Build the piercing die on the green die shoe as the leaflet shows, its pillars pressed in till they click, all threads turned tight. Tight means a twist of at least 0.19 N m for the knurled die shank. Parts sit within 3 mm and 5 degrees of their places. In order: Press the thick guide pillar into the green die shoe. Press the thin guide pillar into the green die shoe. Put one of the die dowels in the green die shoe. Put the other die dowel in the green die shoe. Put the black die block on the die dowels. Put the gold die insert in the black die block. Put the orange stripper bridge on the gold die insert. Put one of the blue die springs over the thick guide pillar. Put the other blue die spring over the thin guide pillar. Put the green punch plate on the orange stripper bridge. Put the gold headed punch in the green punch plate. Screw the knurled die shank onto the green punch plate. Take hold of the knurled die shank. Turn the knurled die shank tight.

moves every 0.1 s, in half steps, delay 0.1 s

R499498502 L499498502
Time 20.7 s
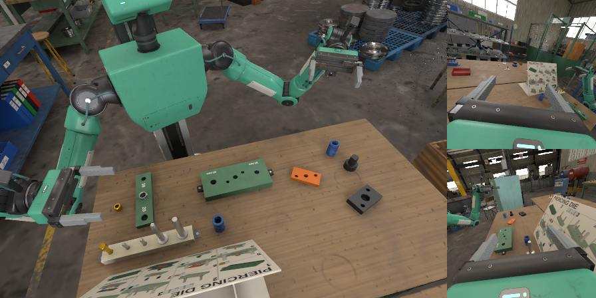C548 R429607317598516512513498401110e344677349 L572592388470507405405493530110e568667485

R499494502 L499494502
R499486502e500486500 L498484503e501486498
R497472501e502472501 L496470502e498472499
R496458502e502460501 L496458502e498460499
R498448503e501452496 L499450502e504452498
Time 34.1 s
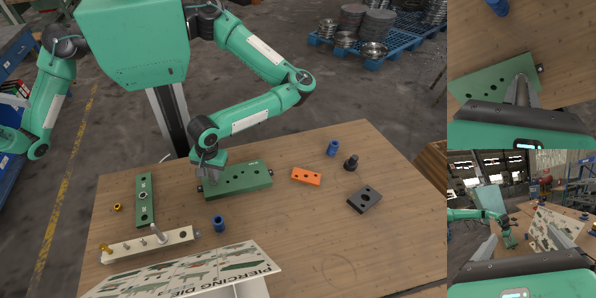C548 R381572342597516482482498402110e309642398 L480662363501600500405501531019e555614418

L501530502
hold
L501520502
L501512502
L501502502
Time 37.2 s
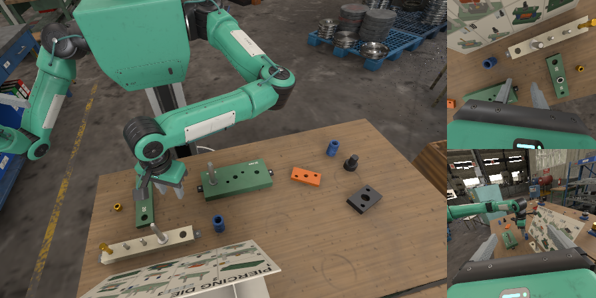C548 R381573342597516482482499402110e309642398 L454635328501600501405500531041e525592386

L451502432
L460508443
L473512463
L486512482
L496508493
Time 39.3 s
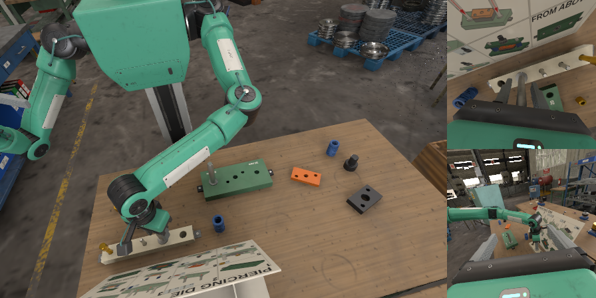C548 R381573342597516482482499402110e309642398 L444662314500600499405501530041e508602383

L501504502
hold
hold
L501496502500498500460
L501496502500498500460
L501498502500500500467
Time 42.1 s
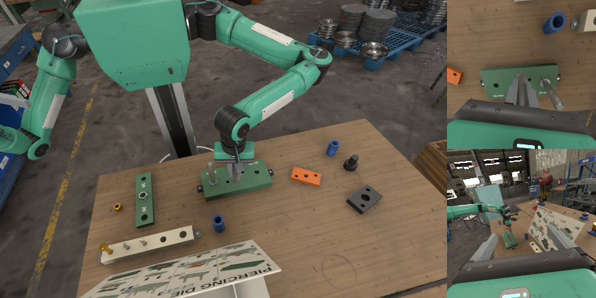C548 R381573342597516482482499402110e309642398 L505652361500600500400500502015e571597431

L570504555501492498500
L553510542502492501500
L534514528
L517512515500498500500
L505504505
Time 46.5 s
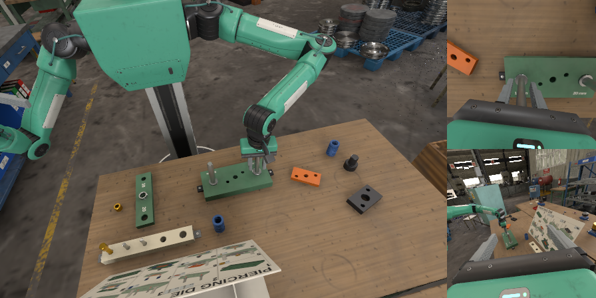C548 R382573342597516482482499402110e309642398 L520663371500600499400500495036e576598446

L497464503
L499442502
L500424500
L498410499
L494408498
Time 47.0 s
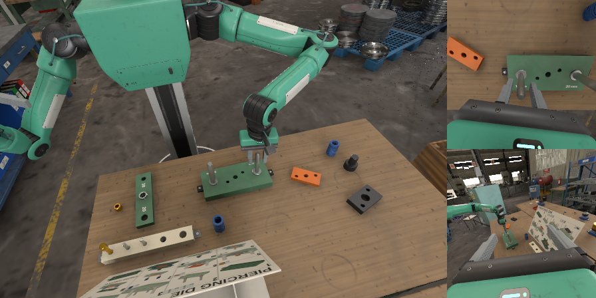C548 R382573342597516482482498402110e309642398 L519649371500600498400500495036e577593445

L466436480496504499500
L430474453490508499500
L408502437488510499500
L404512435488510499500e451518409
L403514437487512501500
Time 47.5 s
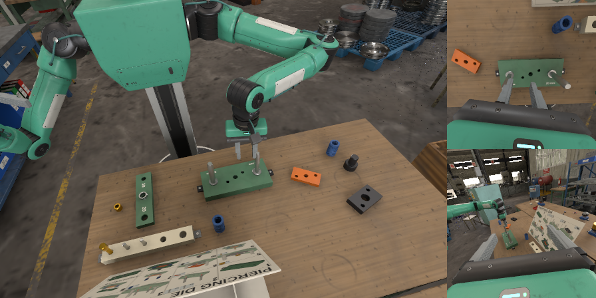C548 R381573341597516482482499402110e309642398 L502640359501600491400501502036e569595428

L405514438487512503500
L407514438487510503500
L407514438487510501500
L405514438487510501500
L405514438487510503500
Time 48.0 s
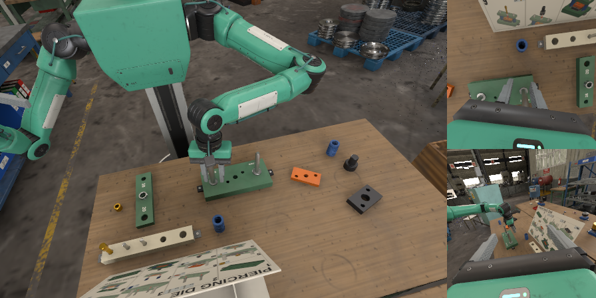C548 R381573342597516482482499402110e309642398 L477644342499598480401501512036e552600407

L407514438486512504500
L407514438487512503500
L407514438487510503500
L406514436486510504500
L409514439486510504500
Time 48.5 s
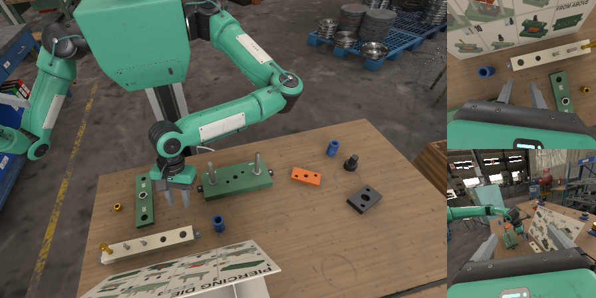C548 R381573342597516482482499402110e309642398 L454648326494596471402500520036e532604393

L412514442487510503500
L422516447489510503500
L430520453489508503500
L453518468491506504500
L476516483
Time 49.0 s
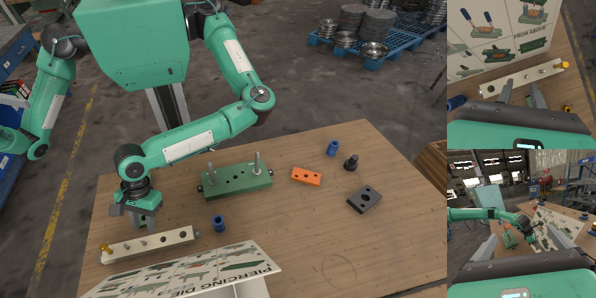C548 R381573342597516482482499402110e309642398 L432653312489592463404501529036e514606386

L493510494
L498506499
L500502500
L499502502
hold
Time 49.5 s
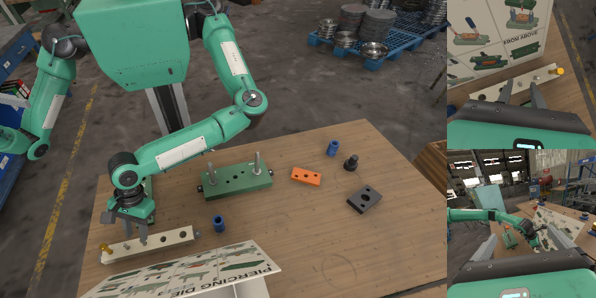C548 R381573342597516482482498402110e309642398 L430655310488592462404500529036e512607385

L501498502
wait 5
L503498503
hold
hold
hold
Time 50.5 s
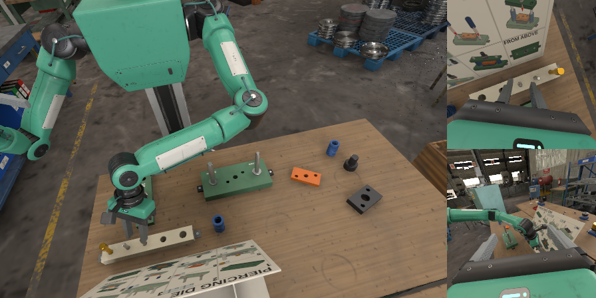C548 R381573342597516482482499402110e309642398 L430656310488592462404500530036e512607386

L503510505498502499500
L503522505
L503534505
L503536503498500501500
L501532502
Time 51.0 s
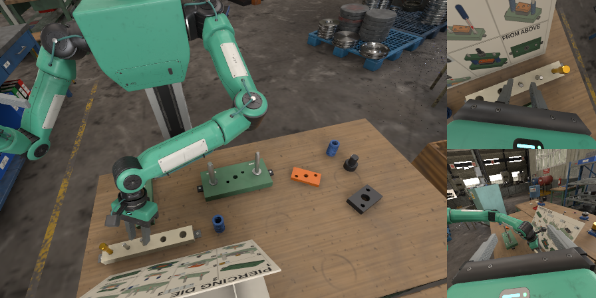C548 R381573342597516482482499402110e309642398 L430663310488591460405500530036e513610387

L503524503
L501512502
hold
hold
hold
L501496502500500500464
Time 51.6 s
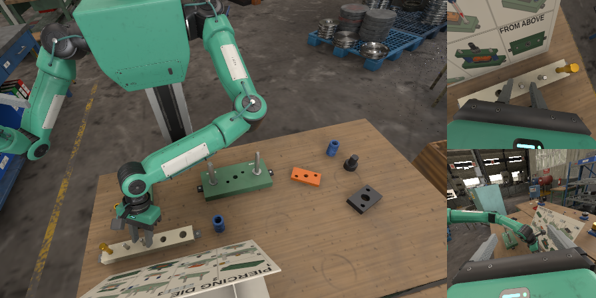C548 R381573342597516482482499402110e309642398 L430666310488591460405500530036e512612388

hold
hold
hold
L502490501
L502476501
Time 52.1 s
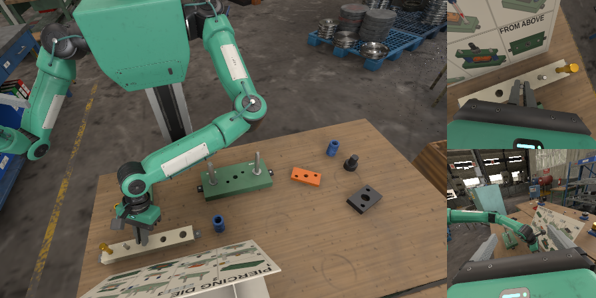C548 R381573342597516482482499402110e309642398 L430665310488591460405500530008e512612387

L507458504
L519446507
L544444513
L573454523
L596462529e583478530
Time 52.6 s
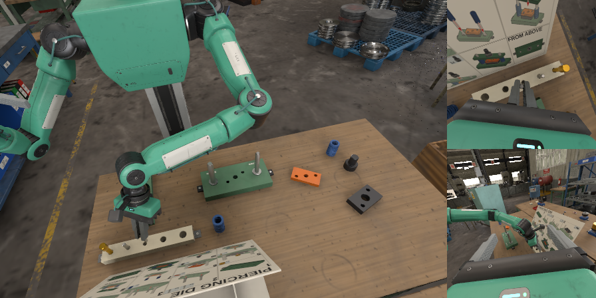C548 R381573342597516482482499402110e309642398 L436654312488591460405501530008e522607389

L603468531502500501500e587478537
L602470535
L598472542
L592470549
L589468559
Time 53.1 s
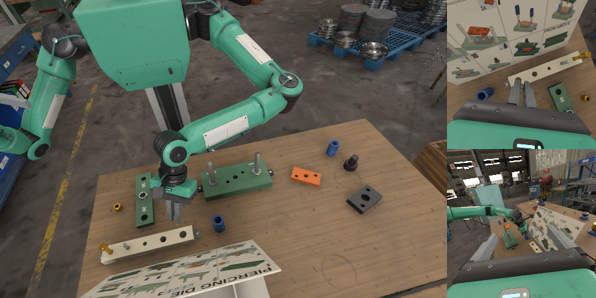C548 R381573342597516482482499402110e309642398 L465646322488591460405500530008e545602402

L580468568
L571470578
L563474584
L557476591
L549488591
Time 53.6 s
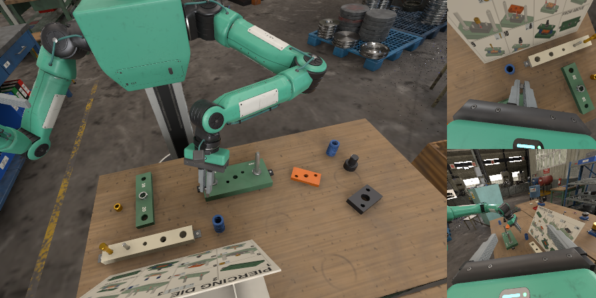C548 R381573342597516482482499402110e309642398 L484638343488591460405500530008e564598421

L544506587
L538530573502500501500e535498566
L528550556e526506555
L518562538e515516542
L510568524
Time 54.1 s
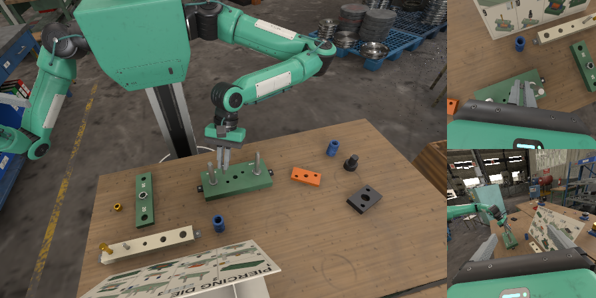C548 R381572342597516482482498402110e309642398 L492647360487591461405500530008e573598438

L507560512
L502544507
L499526504
hold
hold
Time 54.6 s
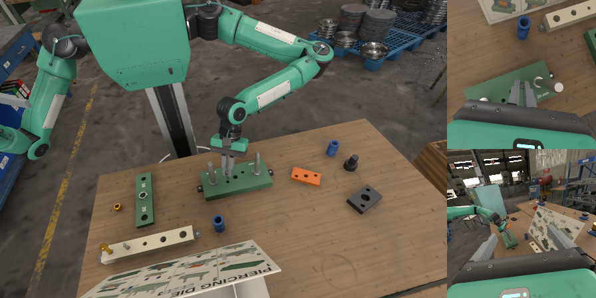C548 R381573342597516482482499402110e309642398 L493658361488591461405500530008e573603440

hold
hold
hold
hold
L498498501
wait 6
L501508504
